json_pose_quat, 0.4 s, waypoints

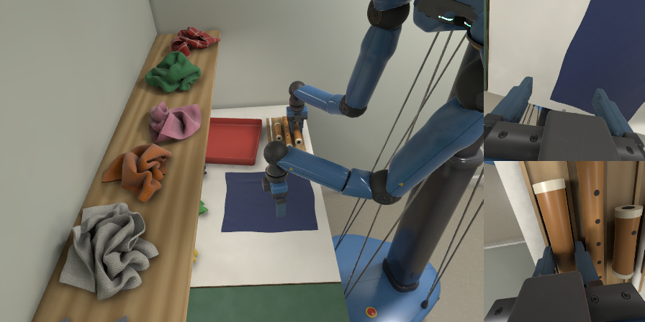R 240 -557 792, 0 0 -100, 99 -15 0, 33. L 461 -18 929, 0 0 -100, 0 -100 0, 94. Base. Camera 630 750 1855, -6 -73 -68, -98 16 -8
{"right": {"position": [0.240, -0.557, 0.792], "rotation": [0.001, -0.759, -0.651, 0.001], "gripper": 0.033}, "left": {"position": [0.461, -0.018, 0.929], "rotation": [0.000, -1.000, 0.000, 0.000], "gripper": 0.094}, "base": [0.000, 0.000, 0.000]}

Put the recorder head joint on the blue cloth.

{"right": {"position": [0.246, -0.549, 0.823], "gripper": 0.027}, "left": {"position": [0.461, -0.018, 0.930]}}
